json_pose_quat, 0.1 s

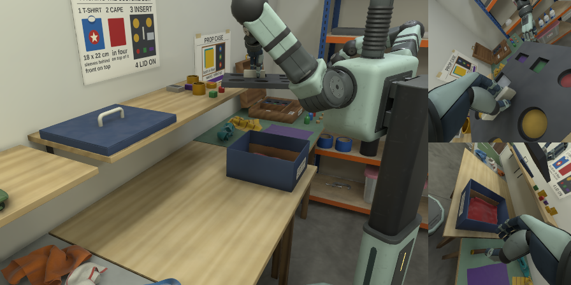R 400 -279 282, 0 0 -100, 31 95 0, 35, tips 12 15 104, 17 63 106, 3 63 105, -11 64 102. L 431 83 449, -2 -3 -100, -66 75 -1, 6, tips 13 -28 104, 18 -46 105, 3 -46 105, -10 -45 102. Base. Camera -429 994 693, 72 -58 -39, -63 -78 0
{"right": {"position": [0.400, -0.279, 0.282], "rotation": [0.000, -0.155, -0.988, -0.001], "gripper": 0.035, "thumb": [0.012, 0.015, 0.104], "index": [0.017, 0.063, 0.106], "middle": [0.003, 0.063, 0.105], "ring": [-0.011, 0.064, 0.102]}, "left": {"position": [0.431, 0.083, 0.449], "rotation": [0.014, 0.350, -0.937, 0.010], "gripper": 0.006, "thumb": [0.013, -0.028, 0.104], "index": [0.018, -0.046, 0.105], "middle": [0.003, -0.046, 0.105], "ring": [-0.010, -0.045, 0.102]}, "base": [0.000, 0.000, 0.000]}

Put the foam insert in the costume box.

{"right": {"position": [0.399, -0.279, 0.282], "rotation": [0.000, -0.155, -0.988, -0.002], "index": [0.017, 0.064, 0.106]}, "left": {"position": [0.424, 0.061, 0.444], "rotation": [0.019, 0.293, -0.956, 0.012], "gripper": 0.000, "thumb": [0.014, -0.039, 0.101], "index": [0.017, -0.038, 0.102], "middle": [0.004, -0.044, 0.104], "ring": [-0.010, -0.044, 0.101]}}
